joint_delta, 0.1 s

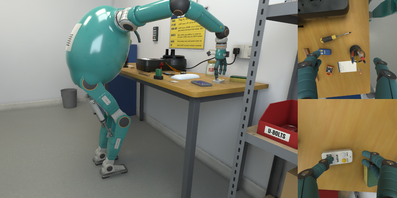R joints 89 97 -86 78 111 -59 -24, 514 -552 797, 15 6 -99, 92 36 16, 71, tips 0 -45 146, 12 44 146, -12 44 146. L joints -9 115 56 130 118 -90 43, 334 295 990, 1 0 -100, -98 22 -1, 126, tips 0 75 146, 12 -74 147, -12 -74 147. Torso joints 393. Base. Camera -420 -1333 936, 49 83 -26, 87 -50 3

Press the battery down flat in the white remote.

R495495499495502505497501t500500501i500500500m500500500 L500502500499501501500500t500500500i500501500m500500500 B500500500
